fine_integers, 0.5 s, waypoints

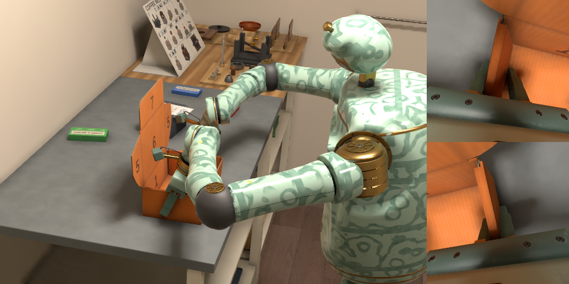R 542 -101 881, 35 0 -94, 0 -100 1, 10. L 541 112 889, 39 0 -92, 1 -100 0, 34. Base. Camera 147 1577 1781, 17 -89 -42, -97 -22 5
54187,-10096,88142,30867,89,5623,962,54058,11230,88890,-30779,-159,-6192,3428,0,0,0

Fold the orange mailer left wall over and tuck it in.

54148,-9919,87589,30750,136,5873,842,53964,12256,88743,-30819,-225,-6178,1726,3,3,-2
